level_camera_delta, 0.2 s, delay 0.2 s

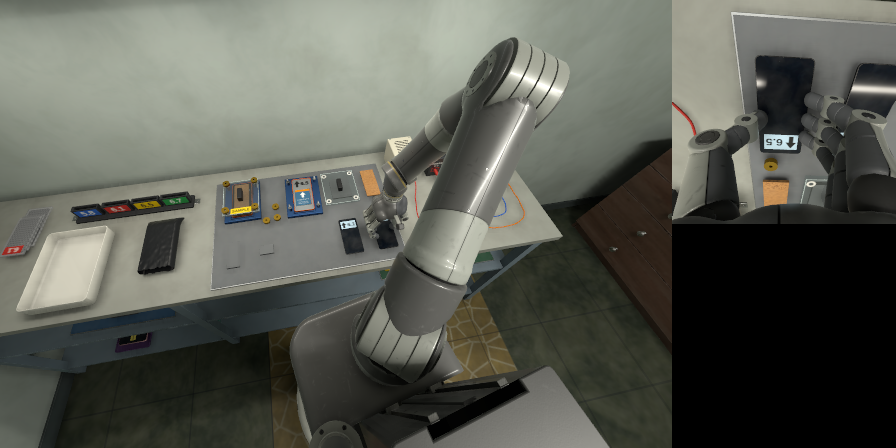R 173 854 538, -1 100 0, -98 -1 -18, 46, tips 0 -35 175, 30 35 178, 0 35 178, -30 34 178. Camera 893, 0 84 54, 100 0 0

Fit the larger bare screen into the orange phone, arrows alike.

R500479500500500500485t500506498i500496500m500496500r500496500
